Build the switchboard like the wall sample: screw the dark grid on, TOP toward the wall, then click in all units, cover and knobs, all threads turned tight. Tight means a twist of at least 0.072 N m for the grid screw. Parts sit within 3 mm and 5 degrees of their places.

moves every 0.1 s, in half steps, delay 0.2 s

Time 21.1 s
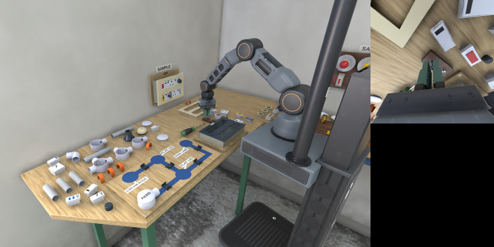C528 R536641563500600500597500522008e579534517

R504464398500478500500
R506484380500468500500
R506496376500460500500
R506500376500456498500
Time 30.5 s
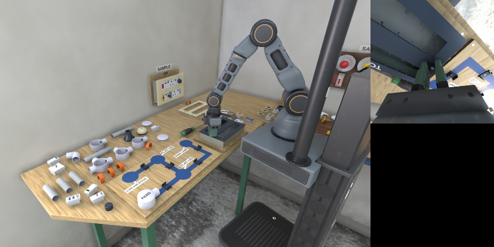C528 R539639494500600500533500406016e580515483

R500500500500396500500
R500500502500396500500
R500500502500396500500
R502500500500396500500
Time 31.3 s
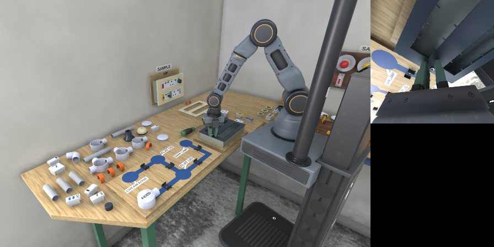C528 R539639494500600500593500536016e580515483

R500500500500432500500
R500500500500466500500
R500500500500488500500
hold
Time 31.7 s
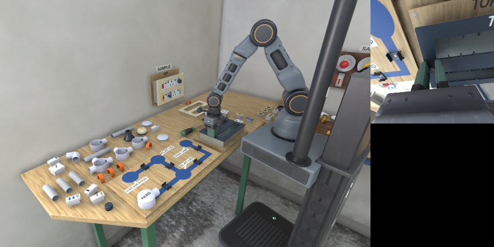C528 R539639494500600500558500582016e580515483

hold
hold
hold
hold
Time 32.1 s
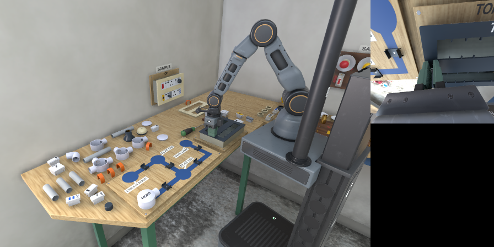C528 R539639494500600500553500585008e580515483

R500500500500544500500
R500500500500588500500
R500500500500604500500
R500500500500604500500
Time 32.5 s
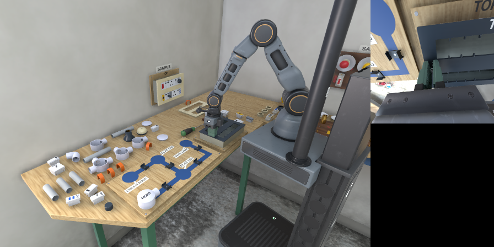C528 R539639494500600500565500576008e580515483

R500500500498604500500
R500500500498604500500
R500500498500606500500
R498500498500606500500
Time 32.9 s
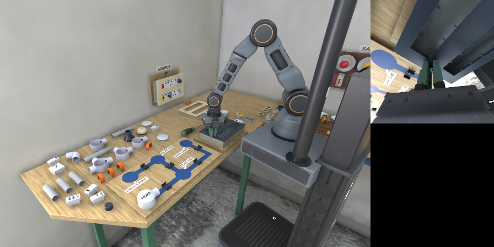C528 R539639494500600500600500507008e580515483

R498500500500604502500
R498500500500604502500
R498500500500604500500
R498500500500604500500
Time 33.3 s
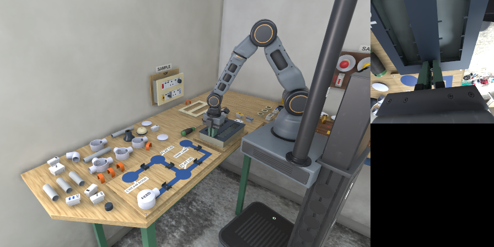C528 R539639494500600500567500426008e580515483

R498500500500604502500
R498500500500606502500
R498500500500606500500
R498500500500604500500
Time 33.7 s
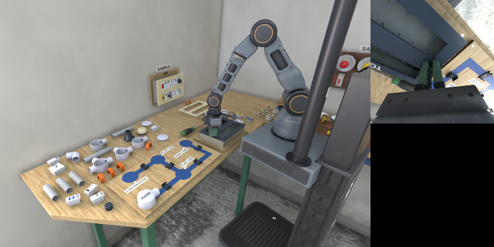C528 R539639494500600500494500400008e580515483

R498500502500604502500
R498500502500604502500
R498500502500604502500
R498500502500606502500
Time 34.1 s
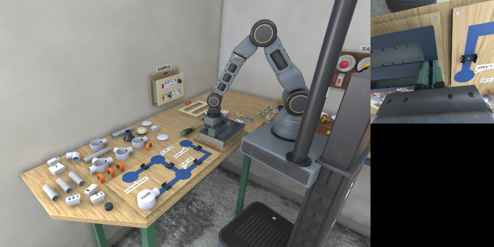C528 R539639494501600500424500435008e579515483

R498500502500606502500
R498500502500604500500
R498500502500604500500
R500500502500606500500
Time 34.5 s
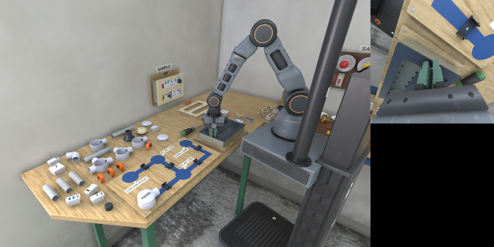C528 R539639494500600500400500510008e579515483

R500500502500606502500
R500500502500604502500
R500500502500604500500
R500500502500598500510
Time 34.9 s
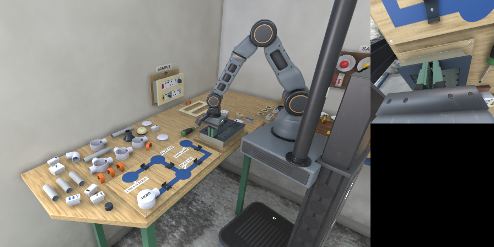C528 R539639494500600500431500572008e579515483

R500498502500568500508
R500498502500534500500
R502500500500512500500
hold
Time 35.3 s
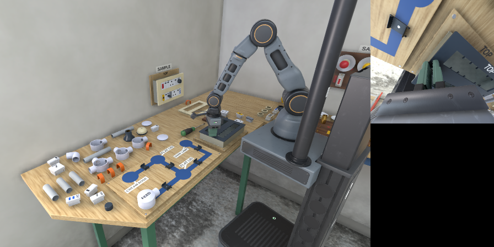C528 R539639494500600500491500600011e580515483

R500500500500500500500
hold
hold
hold
R500500500500456500500
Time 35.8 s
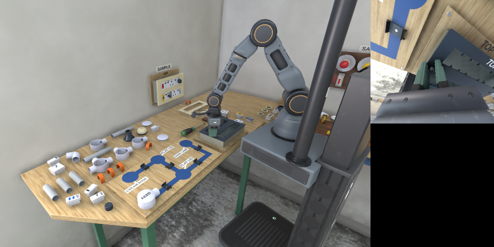C528 R539639494500600500497500600016e580515483

R500500500500412500500
R500500500500396500500
R500500500502396500500
R500500500502396500500
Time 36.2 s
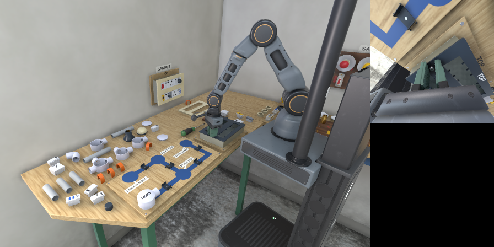C528 R539639494500600499456500590016e580515483

R500500500500396500500
R500500500500396498500
R500500500500396498500
R500500500500394500500
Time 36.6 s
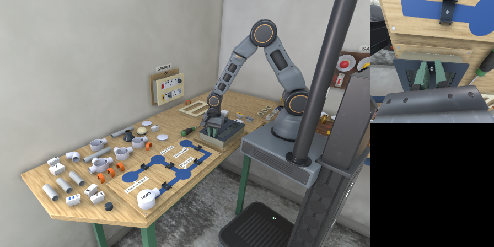C528 R539639494500600500402500521016e579515483

R500500500500394500500
R500500500500396500500
R500500500500396500500
R500500500500396500500
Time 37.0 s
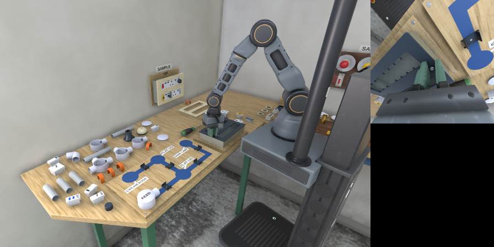C528 R539639494500600500417500444016e579515483

R500498500500396500500
R500500500500396500500
R500500500500396500500
R500500502500396500500
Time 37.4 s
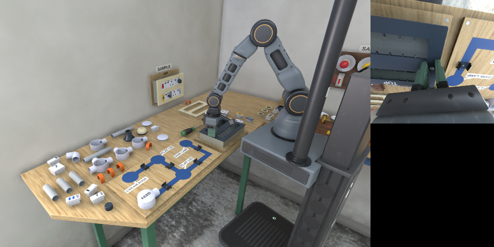C528 R539639494500600500473500404016e580515483

R500500502502396500500
R500500500502396500500
R500500498500396500500
R500500500500394500500
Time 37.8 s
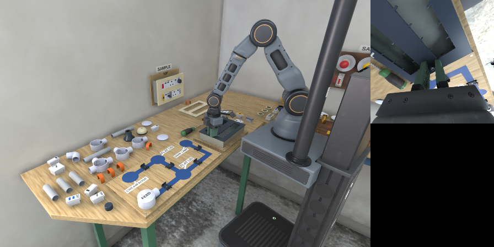C528 R539639494500600500558500419016e579515483

R502500502500394500500
R502500500500396500500
R500500500502396500500
R500500500502396500500
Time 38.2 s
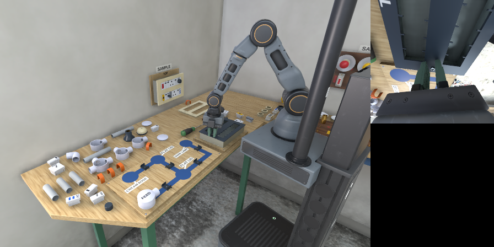C528 R539639494500600500599500486016e580515483

R500500500500396498500
R500498500500396498500
R500500500500402500484
R500500500500432502500
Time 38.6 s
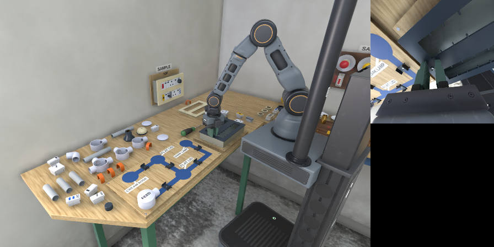C528 R539639494500600500579500561016e579515483

R500500500500466500500
R500500500500488500500
R500500500
R500500500500500500500
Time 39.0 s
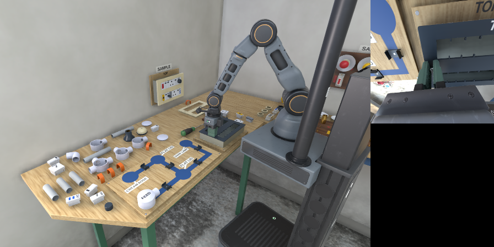C528 R539639494500600500555500584008e580515483

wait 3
R500500500500544500500
R500500500500588500500
R500500500500604500500
R500500500500604500500
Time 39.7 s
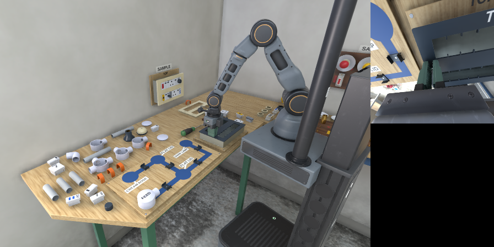C528 R539639494500600500579500561008e580515483

R500500500500604500500
R500500500500604502500
R500500500500604502500
R498500500498604500500
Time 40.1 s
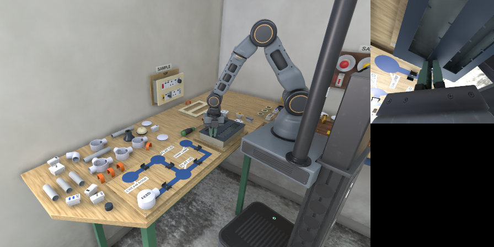C528 R539639494500600500600500496008e579515483

R498500500498604500500
R498500500500606500500
R498500500500606502500
R498500500500604502500
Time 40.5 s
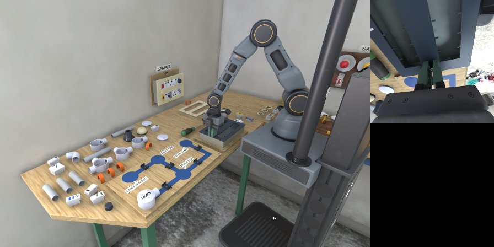C528 R539639494501600500559500419008e579515483

R498500500500604500500
R498500500500604500500
R498500500500604502500
R498500500500604502500
